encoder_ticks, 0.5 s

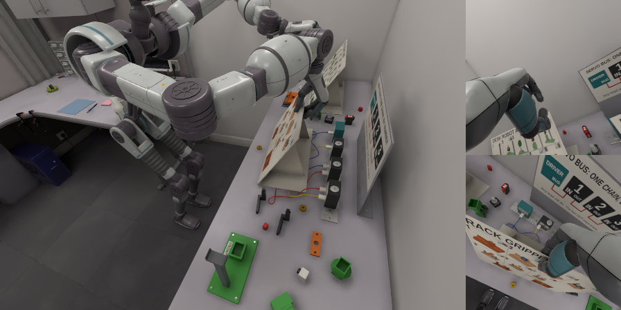R joints 112 23 -83 86 82 -93 63, 731 31 1002, -55 -1 -84, 84 0 -55, 0, tips 22 50 153, 30 66 155, 6 68 153. L joints 161 70 -143 128 16 -55 98, 741 357 1119, 57 8 -82, -81 -11 -58, 8, tips 24 -38 133, 26 -78 135, 8 -54 93. Torso joints 445. Base. Camera 813 -751 1483, -34 66 -67, 92 37 -11
3324,2309,1103,3030,2981,984,2760,0,22,50,153,30,66,155,6,68,153,3880,2848,425,3506,2225,1419,3158,8,24,-38,133,26,-78,135,8,-54,93,445,0,0,2048

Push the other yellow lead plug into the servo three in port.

3326,2310,1107,3032,2984,980,2760,0,24,68,146,29,54,150,6,64,150,3881,2848,425,3506,2225,1418,3158,8,25,-39,133,26,-78,135,8,-55,92,445,0,0,2048
